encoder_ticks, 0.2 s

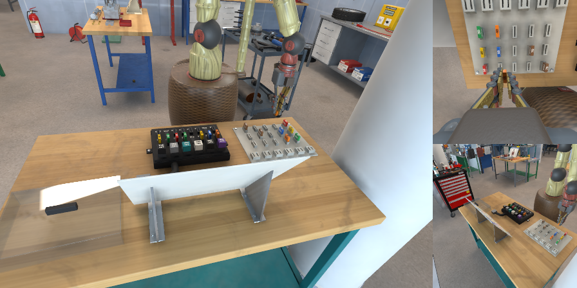R joints -48 -3 37 116 0 29 40, 299 299 103, 1 1 -100, 13 -99 -1, 8. Torso joints 269. Camera 1174 -132 606, -77 16 -61, 13 99 9
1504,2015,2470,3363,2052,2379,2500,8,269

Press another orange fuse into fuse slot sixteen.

1571,1970,2463,3406,2050,2393,2436,0,269
